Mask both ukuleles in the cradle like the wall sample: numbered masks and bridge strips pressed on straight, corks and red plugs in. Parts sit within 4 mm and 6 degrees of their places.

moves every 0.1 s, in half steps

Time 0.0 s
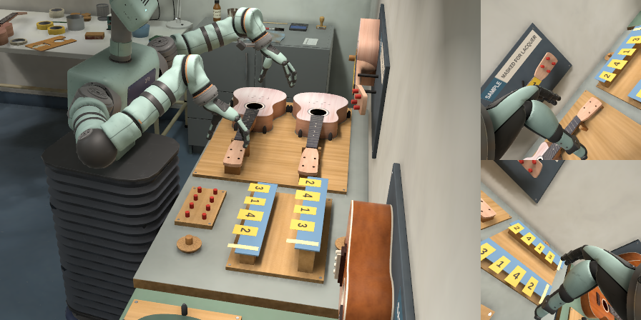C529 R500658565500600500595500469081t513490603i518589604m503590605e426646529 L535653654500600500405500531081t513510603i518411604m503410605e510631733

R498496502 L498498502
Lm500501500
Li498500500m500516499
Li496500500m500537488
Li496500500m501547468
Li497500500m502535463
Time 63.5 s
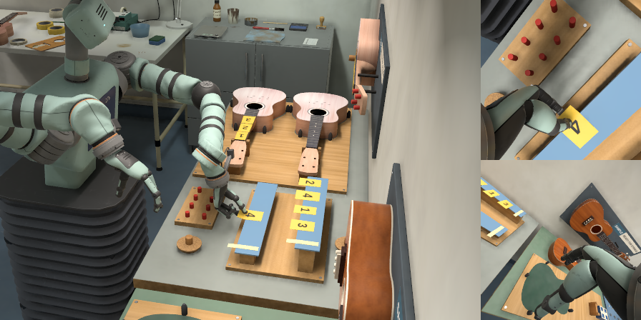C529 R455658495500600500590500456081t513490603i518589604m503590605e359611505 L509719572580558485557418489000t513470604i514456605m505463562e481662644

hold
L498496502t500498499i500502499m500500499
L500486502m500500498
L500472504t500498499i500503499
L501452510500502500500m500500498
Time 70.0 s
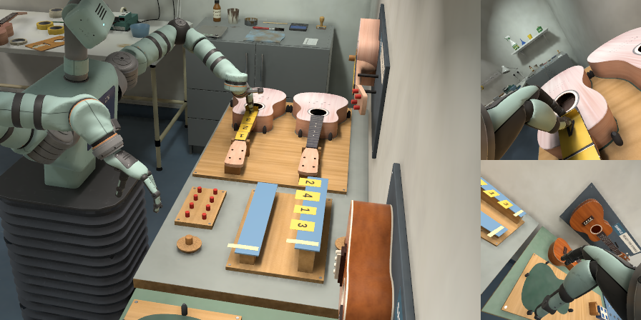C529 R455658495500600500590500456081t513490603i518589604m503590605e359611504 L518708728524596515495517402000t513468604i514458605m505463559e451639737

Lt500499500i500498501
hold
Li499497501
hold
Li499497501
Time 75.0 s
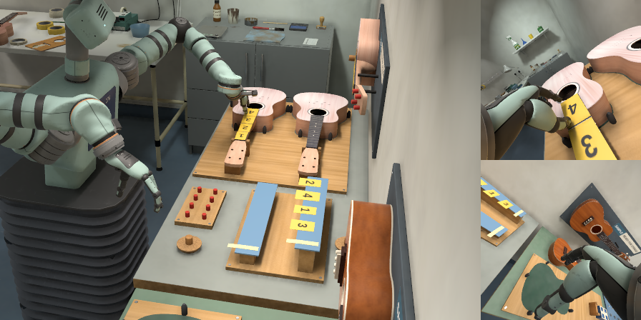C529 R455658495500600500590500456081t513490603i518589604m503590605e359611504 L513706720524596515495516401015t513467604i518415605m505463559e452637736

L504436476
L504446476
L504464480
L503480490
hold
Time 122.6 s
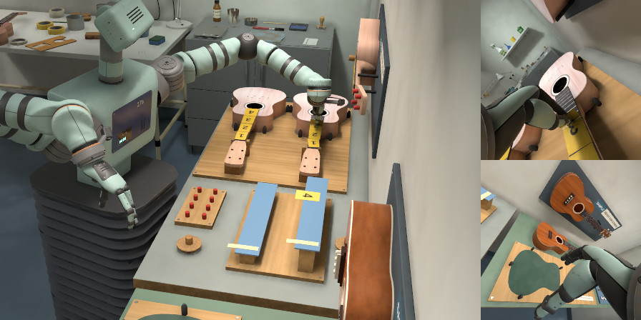C529 R446658482500600500576500435081t513490603i518589604m503590605e356611515 L576707700501600507496507400000t512465605i514456606m505463559e512642707

L498512494526500496500e521502468
L498512496518500497500e518500472
L498510502510500499500
hold
hold
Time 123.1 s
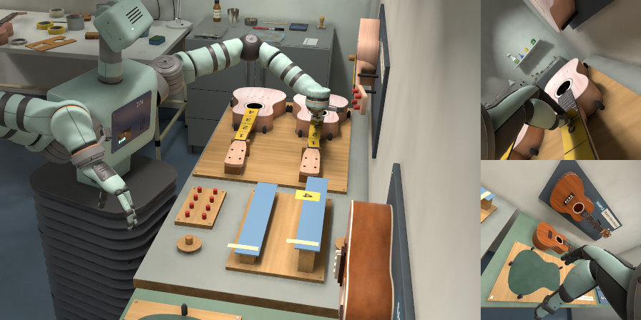C529 R446658481500600500576500435081t513490603i518589604m503590605e356611515 L576708699504597522496522403000t512465605i514456606m505463559e514642702

hold
L498506504t500499500i500499500
Lt500499500
Lt500499500i499497501
Li500498501
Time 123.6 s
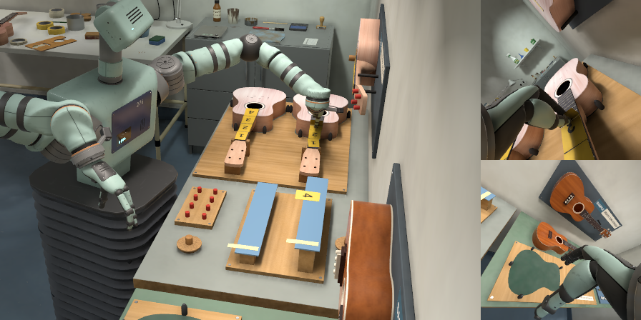C529 R446658481500600500576500435081t513490603i518589604m503590605e356611515 L576708699504597522496522403000t512465605i514455606m505463559e514642702

Li500497501
Li500497501
hold
Li500497501
Li500497501
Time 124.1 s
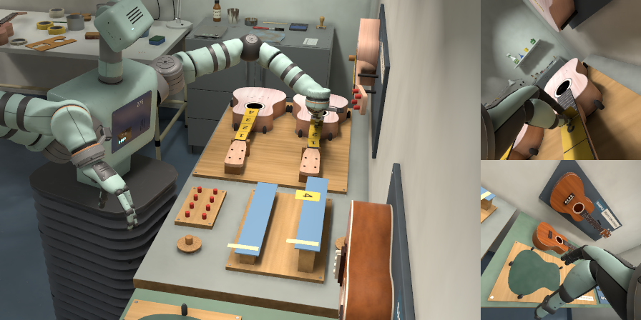C529 R446658481500600500576500435081t513490603i518589604m503590605e356611515 L576708699504597522496522403000t512464605i514451607m505463559e514642702

hold
hold
L498504504i499484501
L498504502
Li500485501e503496494
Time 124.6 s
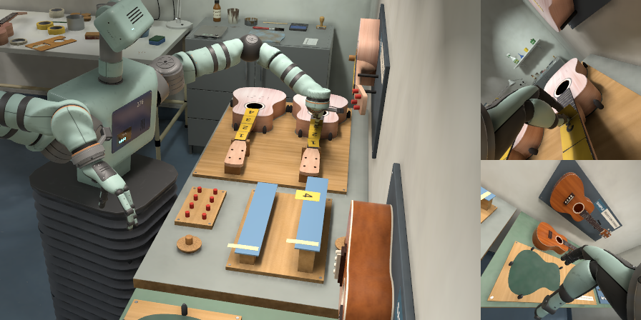C529 R446658481500600500576500435081t513490603i518589604m503590605e356611515 L576708699504597522496522403000t512463604i513441608m505463559e514642702

L498504502i500485500
Li499485499
Li498484498
Li498488498
hold
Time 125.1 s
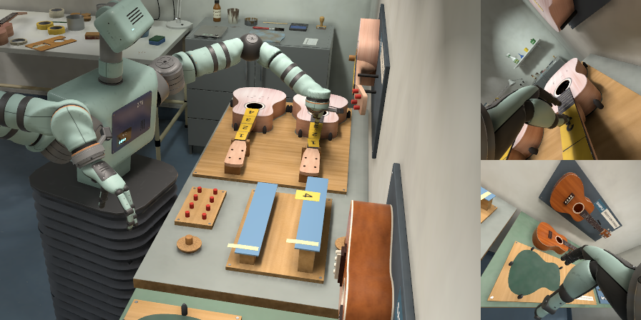C529 R446658481500600500576500435081t513490603i518589604m503590605e356611515 L576708699504597522496522403007t512462604i512421607m505463559e515641702

Li500497499
hold
hold
Li500501501
Li500502501
Li499500500
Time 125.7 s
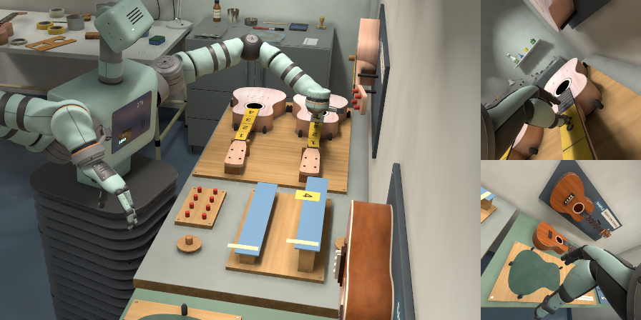C529 R446658481500600500576500435081t513490603i518589604m503590605e356611515 L576708699504597522496522403008t512462604i512419606m505463559e515641701

L498502504i500499500
L499496508
L499490514
L500488526i500499500
L501492532i503498500
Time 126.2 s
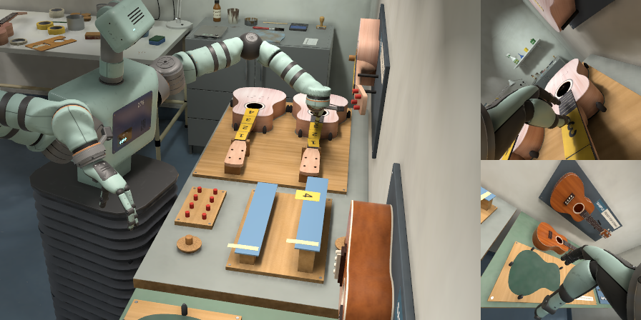C529 R446658482500600500576500435081t513490603i518589604m503590605e356611515 L576707702504598522496522403011t512464605i512418606m505463559e514640703

L498504522i504498500
L499514508i504498500
L502510498i503498500
L505506494
L515504489
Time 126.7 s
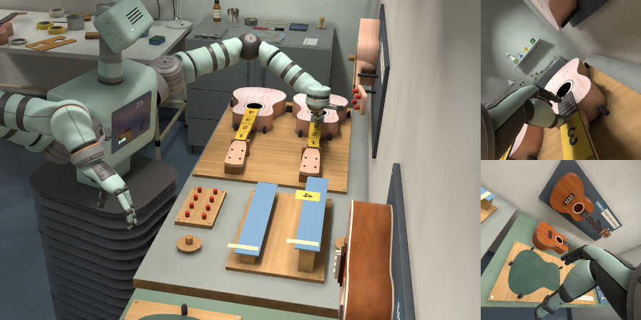C529 R446658481500600500576500435081t513490603i518589604m503590605e356611515 L577709703504597522496522403008t511460604i517416606m505463559e514641703

L518504480
L508502469
L497502458
L490500457
L487500463
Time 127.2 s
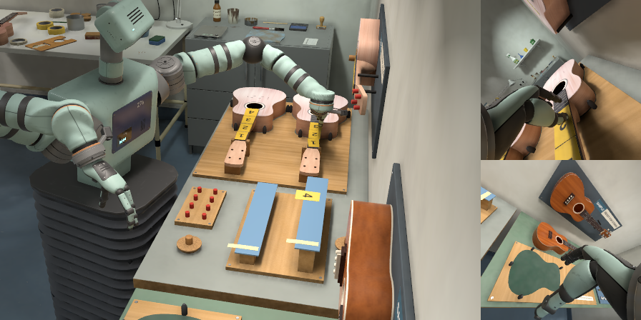C529 R446658482500600500576500435081t513490603i518589604m503590605e356611515 L579709696504597522496522403006t513458603i517416606m505463559e517642698

L478500476
L471498488
L476490504
L486482523
L490484551
